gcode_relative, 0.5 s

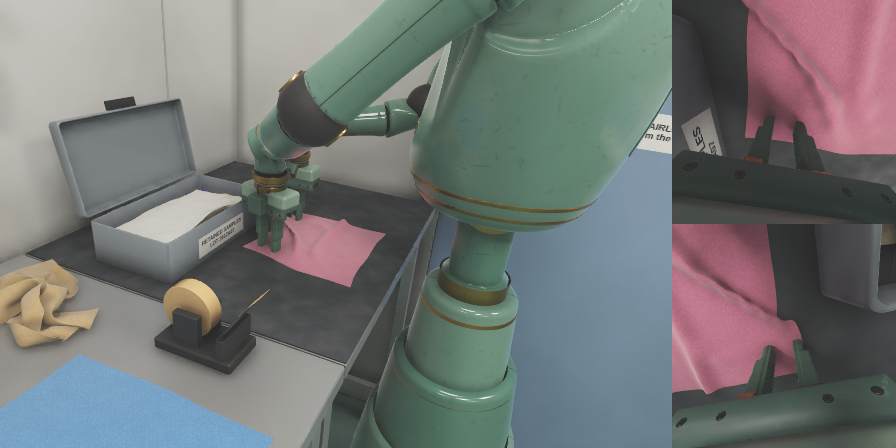R 418 -146 13, -1 0 -100, 100 -7 -1, 24. L 401 16 15, 0 0 -100, -95 31 0, 25. Base. Camera 57 779 455, 24 -88 -42, -95 -30 9

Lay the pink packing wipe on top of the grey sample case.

T1 G91 G1 X0.0 Y0.0 Z0.0 A0.0 B0.0 C0.0 S24.1
T2 G91 G1 X0.0 Y0.1 Z-3.6
